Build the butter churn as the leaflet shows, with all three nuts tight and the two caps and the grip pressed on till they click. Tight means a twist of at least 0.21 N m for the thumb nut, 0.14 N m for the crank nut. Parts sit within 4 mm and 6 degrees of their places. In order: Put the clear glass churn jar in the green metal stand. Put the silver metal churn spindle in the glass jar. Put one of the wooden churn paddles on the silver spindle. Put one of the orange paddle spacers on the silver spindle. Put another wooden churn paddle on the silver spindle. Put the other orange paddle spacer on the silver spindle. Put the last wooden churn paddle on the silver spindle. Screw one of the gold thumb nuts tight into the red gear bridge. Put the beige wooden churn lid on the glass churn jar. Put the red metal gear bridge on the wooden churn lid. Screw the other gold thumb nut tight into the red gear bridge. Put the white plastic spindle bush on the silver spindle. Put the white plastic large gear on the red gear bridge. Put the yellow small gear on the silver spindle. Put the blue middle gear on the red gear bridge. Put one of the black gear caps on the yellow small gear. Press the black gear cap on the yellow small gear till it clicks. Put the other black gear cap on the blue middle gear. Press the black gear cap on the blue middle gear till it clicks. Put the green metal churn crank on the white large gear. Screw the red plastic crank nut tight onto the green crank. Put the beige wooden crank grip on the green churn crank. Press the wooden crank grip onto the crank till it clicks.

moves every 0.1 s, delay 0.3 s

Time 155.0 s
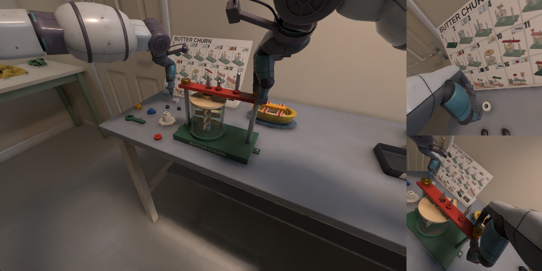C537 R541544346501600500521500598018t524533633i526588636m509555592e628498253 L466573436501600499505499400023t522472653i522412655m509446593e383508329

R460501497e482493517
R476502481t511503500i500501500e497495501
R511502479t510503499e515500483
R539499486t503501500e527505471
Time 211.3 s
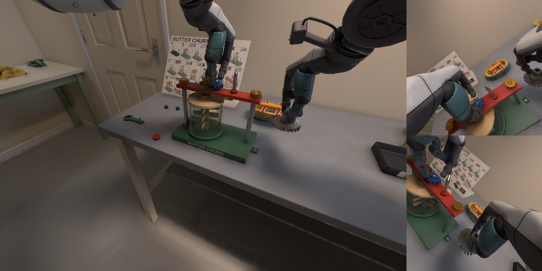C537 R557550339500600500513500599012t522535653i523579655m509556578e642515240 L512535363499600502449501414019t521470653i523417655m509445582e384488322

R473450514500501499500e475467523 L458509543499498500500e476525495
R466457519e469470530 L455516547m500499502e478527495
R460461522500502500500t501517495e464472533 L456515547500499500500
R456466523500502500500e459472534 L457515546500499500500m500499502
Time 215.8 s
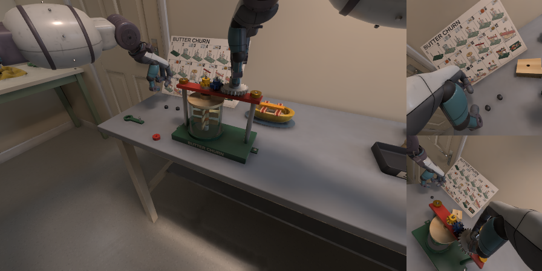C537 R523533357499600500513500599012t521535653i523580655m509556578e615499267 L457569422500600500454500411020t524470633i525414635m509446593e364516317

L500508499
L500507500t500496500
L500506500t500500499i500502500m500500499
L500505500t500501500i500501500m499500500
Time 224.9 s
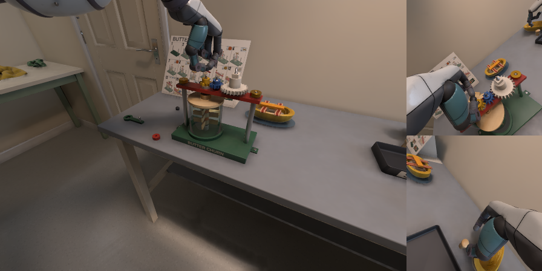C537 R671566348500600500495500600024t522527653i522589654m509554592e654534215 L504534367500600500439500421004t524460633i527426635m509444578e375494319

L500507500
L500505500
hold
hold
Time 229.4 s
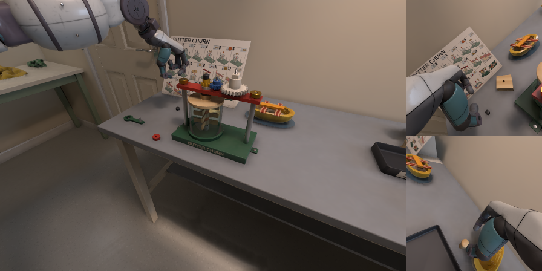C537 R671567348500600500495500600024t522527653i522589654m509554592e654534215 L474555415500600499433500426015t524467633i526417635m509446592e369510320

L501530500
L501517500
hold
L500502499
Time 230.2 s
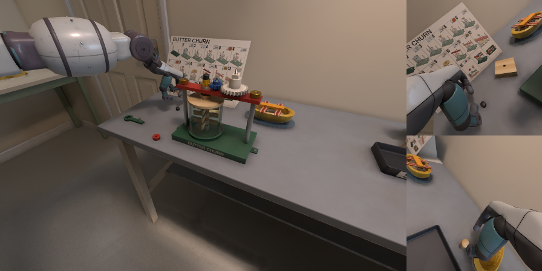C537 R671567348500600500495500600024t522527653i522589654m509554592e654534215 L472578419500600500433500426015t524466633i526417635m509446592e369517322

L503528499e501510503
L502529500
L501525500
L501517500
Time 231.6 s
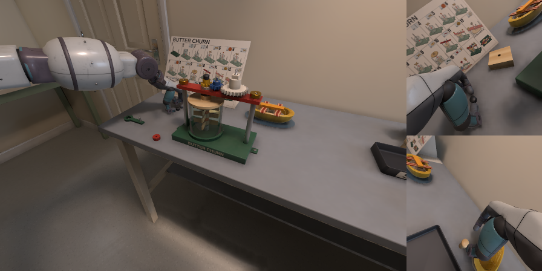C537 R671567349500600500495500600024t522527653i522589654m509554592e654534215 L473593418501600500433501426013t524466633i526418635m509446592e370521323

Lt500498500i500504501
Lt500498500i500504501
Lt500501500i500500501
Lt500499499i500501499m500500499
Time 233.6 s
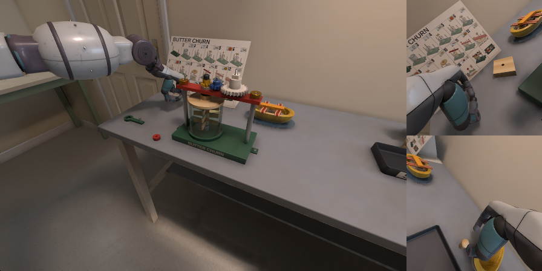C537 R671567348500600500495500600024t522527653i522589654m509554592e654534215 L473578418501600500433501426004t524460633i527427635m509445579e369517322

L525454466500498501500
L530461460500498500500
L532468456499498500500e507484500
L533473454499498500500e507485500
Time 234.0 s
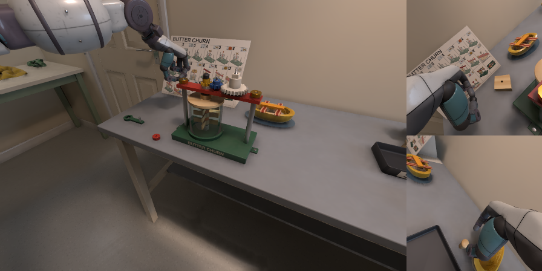C537 R671567348500600500495500600024t522527653i522589654m509554592e654534215 L478553410500600500434500425004t524460633i527427635m509445579e370509320

L534476453499498500500e510482501
L535475453500498500500e513478501
L535475453500498500500e515476501
L534478453e518476502
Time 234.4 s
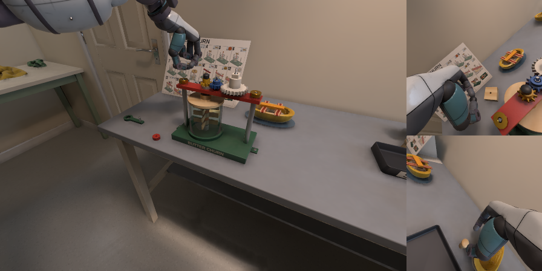C537 R671567348500600500495500600024t522527653i522589654m509554592e654534215 L491539392500600500436500423004t524460633i527427635m509445579e372502320

L530490459499499500500
L524505468
L513516483499499499500
L504518495
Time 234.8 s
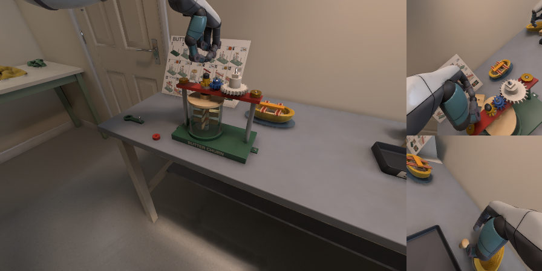C537 R671566348500600500495500600024t522527653i522589654m509554592e654534215 L505528372500600501438500421004t524460633i527427635m509445579e378492320

L500512500
hold
hold
hold
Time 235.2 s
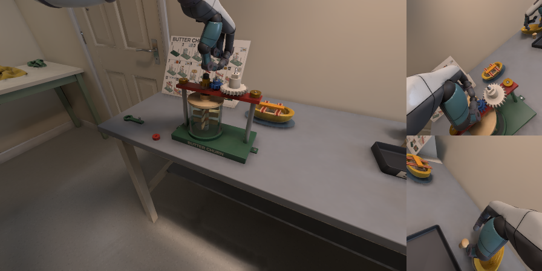C537 R671567348500600500495500600024t522527653i522589654m509554592e654534215 L512533363500600500439500420004t524460633i527427635m509445579e381490321

L500504501499500499500
L499508502
L499509501499500499500
L500507500
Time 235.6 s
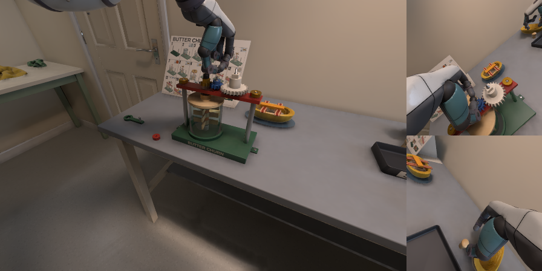C537 R671566348500600500495500600024t522527653i522589654m509554592e654534215 L512534363500600500439500421004t524460633i527427635m509445579e381490321

L500507500
L500507500
hold
hold
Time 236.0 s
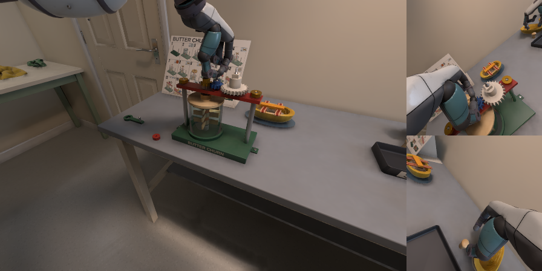C537 R671566348500600500495500600024t522527653i522589654m509554592e654534215 L512537363502600498439500421004t524460633i527427635m509445579e380491321

L500500500
hold
Lt501496499i501504498
Lt500499500i500501500
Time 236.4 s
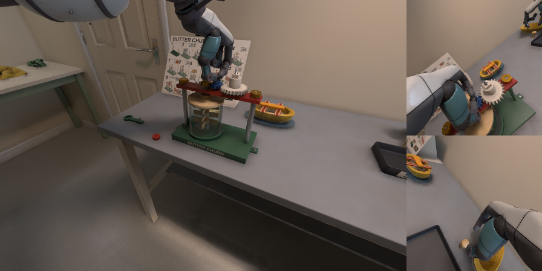C537 R671566348500600500495500600024t522527653i522589654m509554592e654534215 L512539363502600498439500420004t524460633i527427635m509445579e380492322

Lt500501500i500499500
hold
Lt500501500i500499500
Lt500501500
Lt500503500i499497500
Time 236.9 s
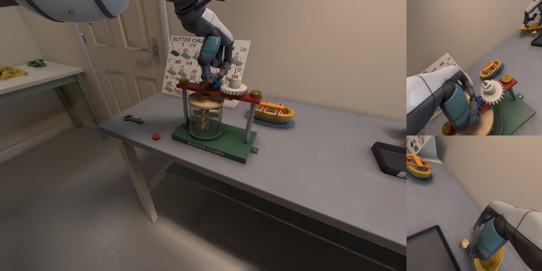C537 R671566348500600500495500600024t522527653i522589654m509554592e654534215 L512539363502600498439500420006t524461633i527426635m509445579e380492322

Lt500506500i499492500m500501504
Lt500504500i499493500m500500507
Lt500501500i499496500m500500507
L500498500m500500507
L500491499501500501500m500501506e501498500
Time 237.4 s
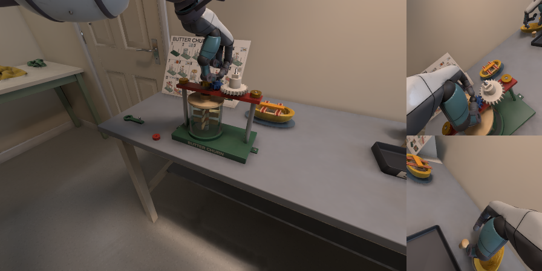C537 R671566348500600500495500600024t522527653i522589654m509554592e654534215 L512539363502600498439500420011t524465633i526422635m509445580e380492321

L498484497m500500505e501497499
L493488493501500501500
L489497489
L490506492
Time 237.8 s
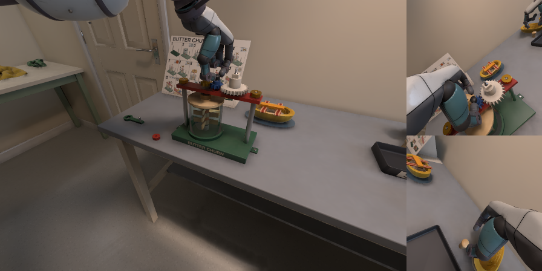C537 R671567348500600500495500600024t522527653i522589654m509554592e654534215 L512537363501600499439500421014t524466633i526418635m509446590e380492321

L496511497
L500513500
L501515500i500500501
L500514500
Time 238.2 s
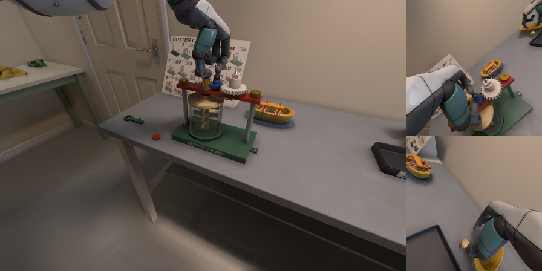C537 R671566348500600500495500600024t522527653i522589654m509554592e654534215 L508535360501600500439500421014t524466633i526418635m509445592e377492320

Li499499504
hold
Li499498505
L499511499t500501500i499496506
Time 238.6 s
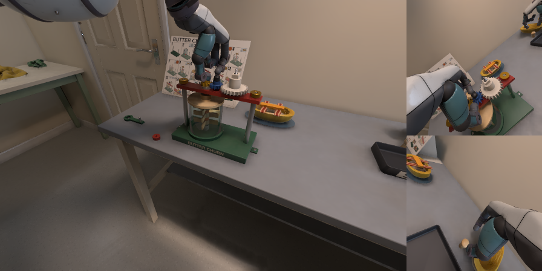C537 R671566348500600500495500600024t522527653i522589654m509554592e654534215 L509537360502600501440502420013t524466633i526419632m509445592e376493320

L499501499
L497491500i498495506
L483488507499499502500i498496505
L467489515500498501500i499499501e480513490
L452500520500497501500i500502497e470526487
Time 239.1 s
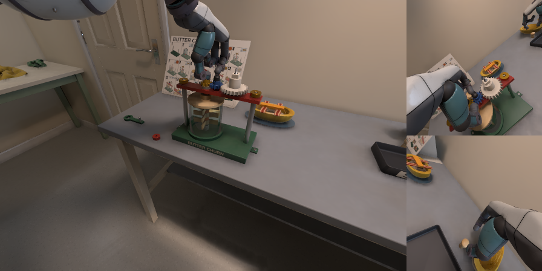C537 R671566348500600500495500600024t522527653i522589654m509554592e654534215 L508535360502600500439501420015t524466633i526418636m509445592e376493319

L444512523499496501500i501502496e465534484
L442518525499496500500
L442519525500496500500
L443519524500496501500
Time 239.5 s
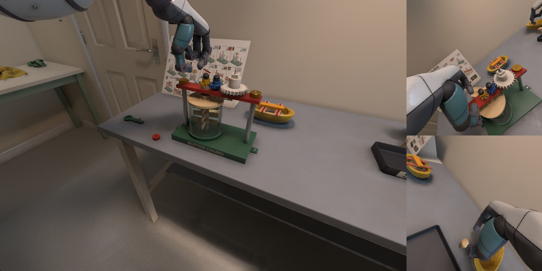C537 R671567348500600500495500600024t522527653i522589654m509554592e654534215 L493534366500600500442500419016t524467633i525416637m509445592e369498316

L443518524500496501500
L443518524500497501500
L442519524500497501500
L443522524500496501500
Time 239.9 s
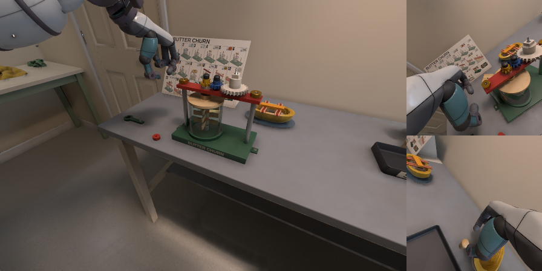C537 R671567348500600500495500600024t522527653i522589654m509554592e654534215 L469541377501600500447500415016t524467633i526416635m509445592e354514306

L446525524500496500500
L452534521500497500500
L460543517500497501500
L474549511
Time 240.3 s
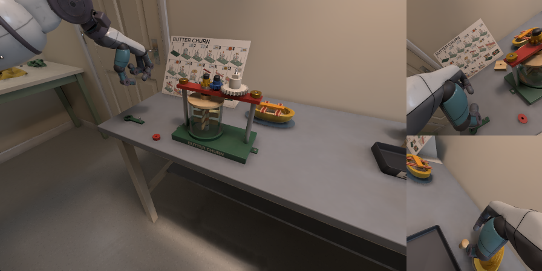C537 R671567348500600500495500600024t522527653i522589654m509554592e654534215 L444550387500600500451500413016t524467633i526416635m509445592e345527297

L488548506
L497538502
L500525500
L500511499
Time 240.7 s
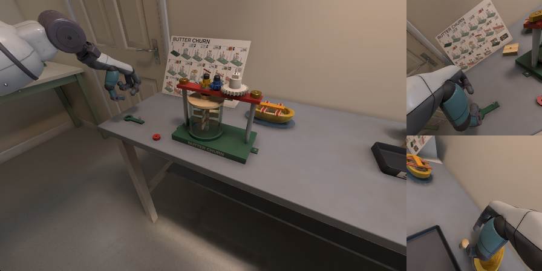C537 R671567348500600500495500600024t522527653i522589654m509554592e654534215 L430568394500600499454499411016t524467633i526416635m509445592e340538290

L500504499
hold
hold
L501510500
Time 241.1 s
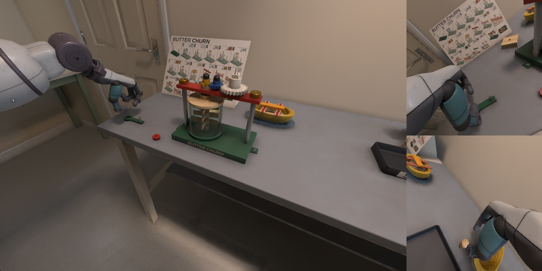C537 R671567348500600500495500600024t522527653i522589654m509554592e654534215 L429577394500600499454499411016t524467633i526416635m509445592e339541288

L502520500
L502528500
L502529499
L501524500
L501516500
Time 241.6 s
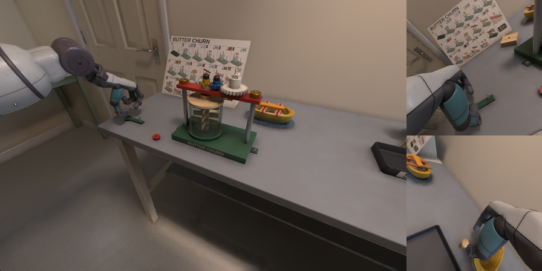C537 R671567348500600500495500600024t522527653i522589654m509554592e654534215 L429581394500600499454499411016t524467633i526416635m509445592e339542288

L500508500
hold
hold
Lt500498500i500503500
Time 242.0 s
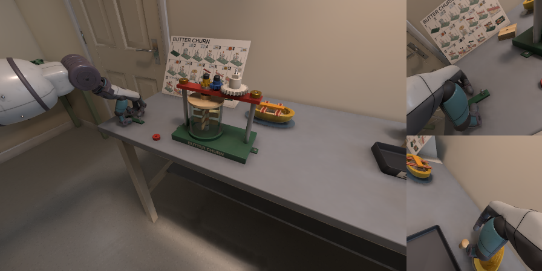C537 R671567348500600500495500600024t522527653i522589654m509554592e654534215 L430591394500600499454499411016t524467633i526416635m509445592e339543287

Lt500496500i500504500
Li500504500
Lt500497500i500504501
Li500504501
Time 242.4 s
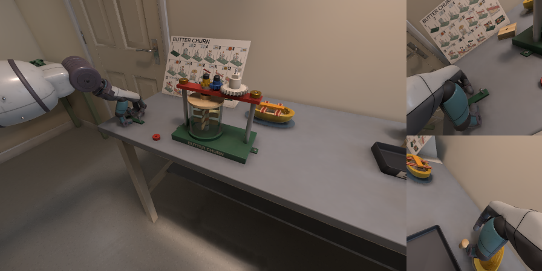C537 R671567348500600500495500600024t522527653i522589654m509554592e654534215 L430592394500600500454500411014t524466633i526418635m509445592e339543287

Lt500498500i500504500
Lt500498500i501505500
Lt500497500i501505500
Lt500501500i500500501
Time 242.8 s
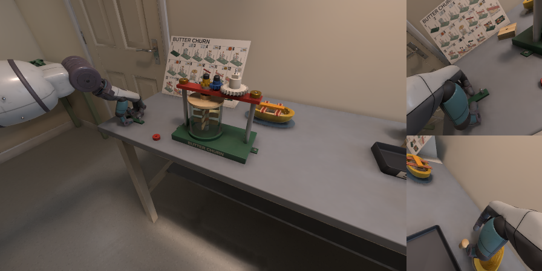C537 R671567348500600500495500600024t522527653i522589654m509554592e654534215 L430592394500600500454500411008t524462633i526423635m509445592e339543287

Lt500499499i500501499m500500499
Lt501496498i501503498m500501496
L500501500t501493497i501505497
Lt501494498m500500496
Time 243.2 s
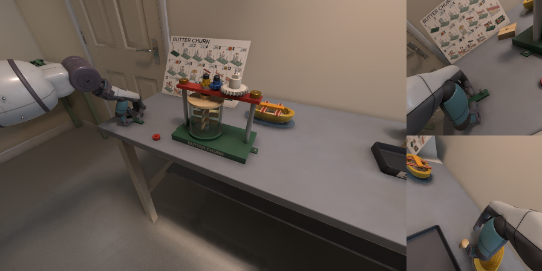C537 R671567348500600500495500600024t522527653i522589654m509554592e654534215 L430592394500600500454500411006t524462634i527426636m509445592e339543287

Lt501494498i501506498m500500496
Lm500500496
Lt501494498m500500496
Lm500500496
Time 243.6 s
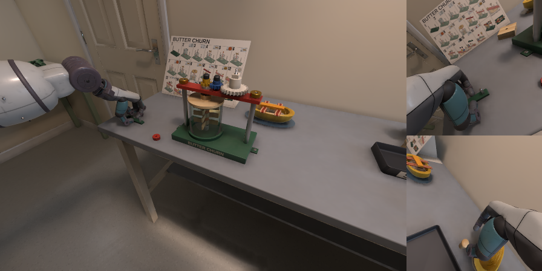C537 R671567348500600500495500600024t522527653i522589654m509554592e654534215 L430592394500600499454500411004t524460633i527426635m509446588e339543287

hold
Lm500500497
L500501500
Lm500499498
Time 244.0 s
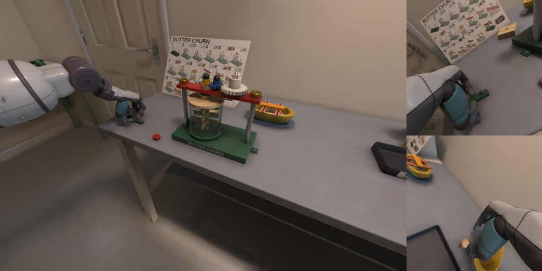C537 R671567348500600500495500600024t522527653i522589654m509554592e654534215 L430592394500600499454500411003t524460633i527427635m509446582e339543287

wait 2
L501489500
L501475500
L503456498t501493498i501507497m500499499
L507444495
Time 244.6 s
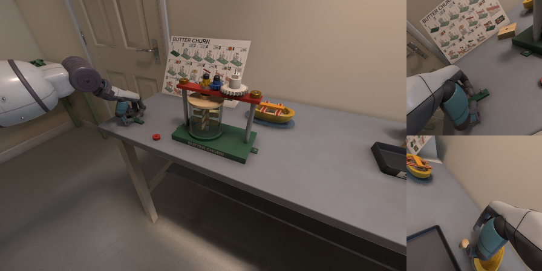C537 R671567348500600500495500600024t522527653i522589654m509554592e654534215 L430592394500600500454500411004t524460633i527427635m509445579e339543287

L516440490500499500500
L526442485500499500500
L536448480
L543455475
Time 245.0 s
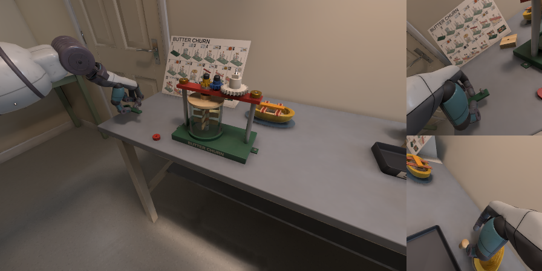C537 R671567348500600500495500600024t522527653i522589654m509554592e654534215 L431576393500600500454500411004t524460633i527427635m509444579e339541289

L549464472e514472520
L553471470500500500500e517473522
L556476470e520469523
L557475472500499500500
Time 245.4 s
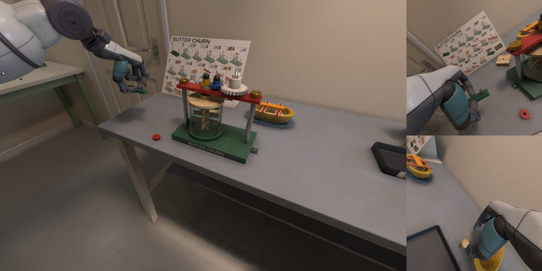C537 R671567348500600500495500600024t522527653i522589654m509554592e654534215 L445554385500600500455500411004t525460633i527427635m509444579e343530295

L557475474
L559474476
L560475478500500499500
L560475480e542456522
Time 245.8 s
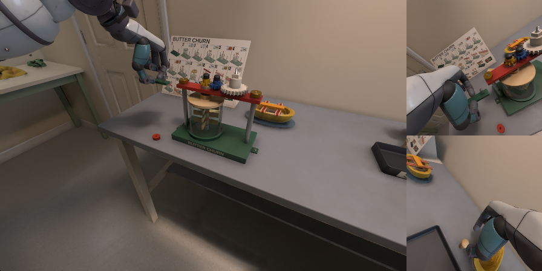C537 R671566348500600500495500600024t522527653i522589654m509554592e654534215 L468542372499600500456500410004t525460633i527427635m509444579e352516305

L560475483e547458521
L561476485e551458519
L562476486500499499500e554459515
L561477486e554462512
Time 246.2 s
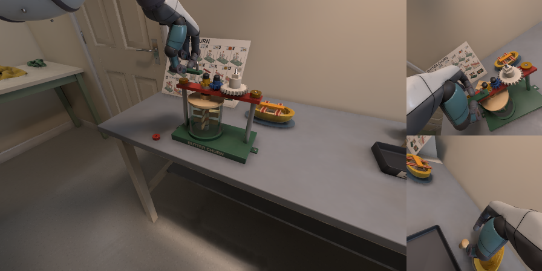C537 R671567348500600500495500600024t522527653i522589654m509554592e654534215 L494532362500600500456500410004t525460633i527427635m509444579e369496315

L554488487e549473511
L544501490
L525515495
L508518499
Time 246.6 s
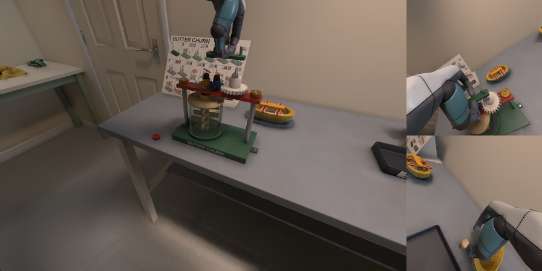C537 R671567348500600500495500600024t522527653i522589654m509554592e654534215 L519522355500600500457500410004t525460633i527427635m509444579e392478321

L499513501
hold
hold
hold
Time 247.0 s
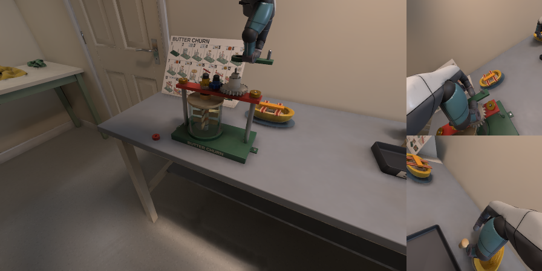C537 R671567348500600500495500600024t522527653i522589654m509554592e654534215 L532526352500600500457500410004t525460633i527427635m509444579e403474324

hold
hold
hold
L499499500
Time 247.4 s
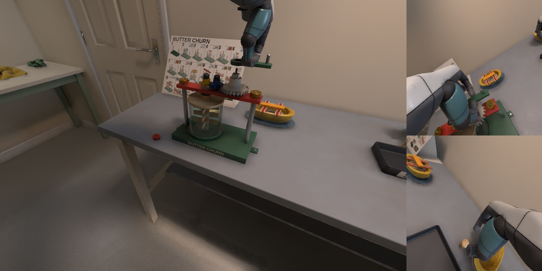C537 R671566348500600500495500600024t522527653i522589654m509554592e654534215 L532527353500600500457500410004t525460633i527427635m509444579e403475325

hold
hold
hold
L500505501500498500500
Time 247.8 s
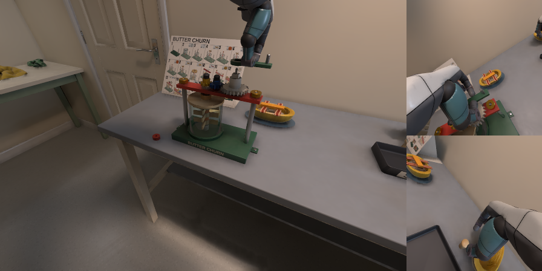C537 R671566348500600500495500600024t522527653i522589654m509554592e654534215 L532527353500600500457500410004t525460633i527427635m509444579e402475324

L499511501499497500500
L499513501
L500511501
L500507500
hold
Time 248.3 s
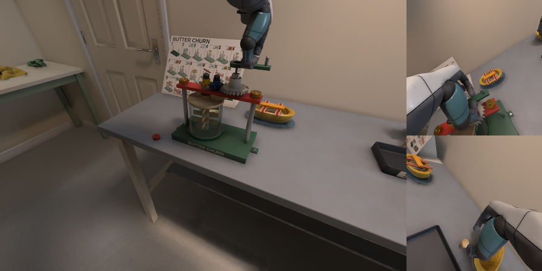C537 R671566348500600500495500600024t522527653i522589654m509554592e654534215 L531529353500600499459500409004t525460633i527427635m509444579e403475325

hold
hold
hold
L500501500
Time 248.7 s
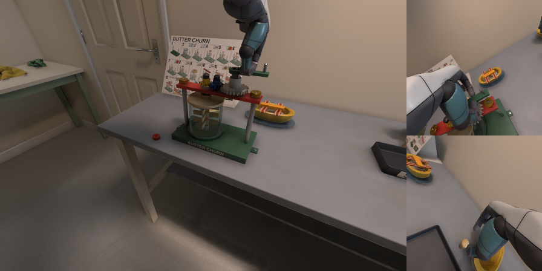C537 R671566348500600500495500600024t522527653i522589654m509554592e654534215 L531532353500600499460499409004t525460633i527427635m509444579e403476325

L500502500500499499500
L500503500
L500503500500500500500
hold
L500501500
hold
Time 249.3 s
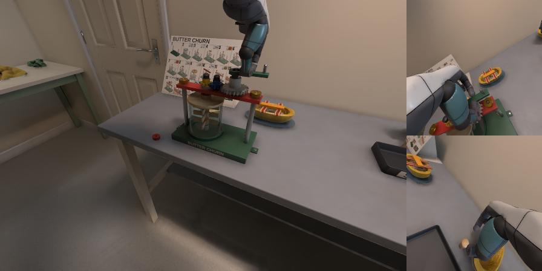C537 R671566348500600500495500600024t522527653i522589654m509554592e654534215 L531533353501600499460500408004t525460633i527427635m509444579e402476325

hold
L500503501
L500506501500499500500e501504503
L500505500
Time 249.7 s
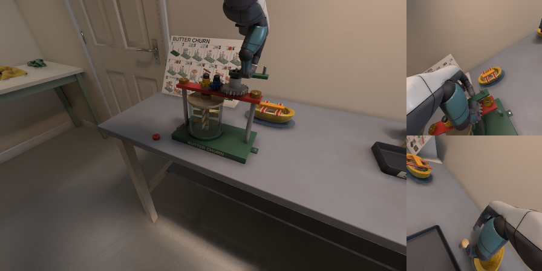C537 R671567348500600500495500600024t522527653i522589654m509554592e654534215 L531534353501600499460499408004t525460633i527427635m509444579e403476325

hold
hold
L500500500
hold
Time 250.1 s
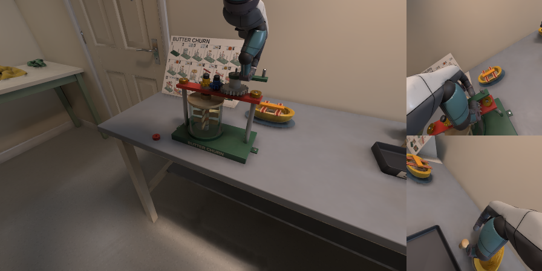C537 R671567348500600500495500600024t522527653i522589654m509554592e654534215 L531535353501600499461499408004t525460633i527427635m509444579e403477326

Lt501495498i500505497
Lt500499499i500502499
Lt500501500i500499500
hold
